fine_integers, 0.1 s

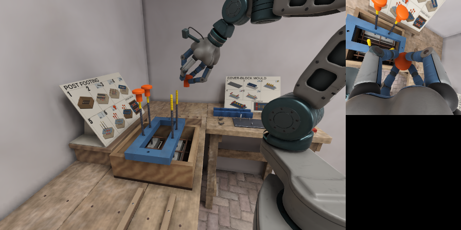R 460 -266 381, 64 -16 -75, -24 -97 0, 40, tips 0 -28 156, 20 0 154, 0 31 157, -23 0 155. Base. Camera 235 330 470, 41 -83 -37, -90 -43 -3
46030,-26616,38093,28361,-3444,10769,3966,0,-2809,15637,2041,0,15411,0,3058,15743,-2311,0,15484,0,0,0

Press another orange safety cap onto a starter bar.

46783,-25969,37986,28365,-3440,10769,2472,0,-251,14336,-461,100,13910,0,-1040,13196,91,100,14183,1,0,1
